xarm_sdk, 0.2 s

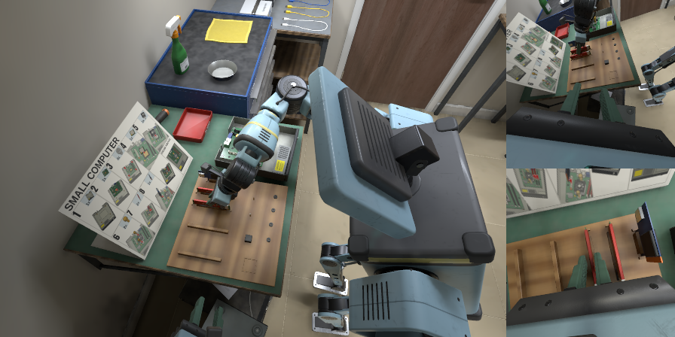R 596 -35 61, 50 1 -86, 2 -100 0, 16. L 476 319 247, 15 -80 -58, -87 17 -46, 36. Base. Camera 366 412 911, 11 -57 -81, -98 -20 0
right.set_servo_cartesian([595.8, -35.0, 61.0, -179.8, -30.3, 1.2])
right.set_gripper_position(120)
left.set_servo_cartesian([476.4, 318.5, 246.9, -141.7, -41.9, -128.8])
left.set_gripper_position(276)
base.move(0.0, 0.0, 0.0)

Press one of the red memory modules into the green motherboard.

right.set_servo_cartesian([597.0, -35.8, 50.0, -179.8, -30.3, 1.2])
left.set_servo_cartesian([476.5, 318.5, 246.9, -141.7, -42.0, -128.8])
base.move(0.1, -0.1, 0.0)
